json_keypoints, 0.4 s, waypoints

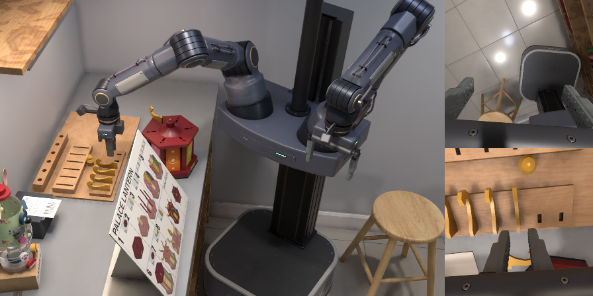R 468 -409 97, -1 0 -100, -86 -51 0, 22. L 344 284 309, 0 0 -100, 0 -100 0, 110. Base. Camera 1508 696 1292, -66 -43 -62, -58 82 5
{"right": {"points": [469.0, -409.1, 216.6, 486.2, -397.8, 96.5, 450.1, -419.3, 96.6]}, "left": {"points": [344.0, 284.3, 429.4, 343.7, 219.2, 309.5, 343.7, 349.2, 309.4]}, "base": [0.0, 0.0, 0.000]}

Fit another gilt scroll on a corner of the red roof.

{"right": {"points": [470.0, -408.4, 162.6, 487.5, -397.4, 42.5, 451.3, -418.9, 42.7]}, "left": {"points": [343.9, 284.4, 429.6, 343.7, 219.4, 309.6, 343.7, 349.4, 309.7]}}
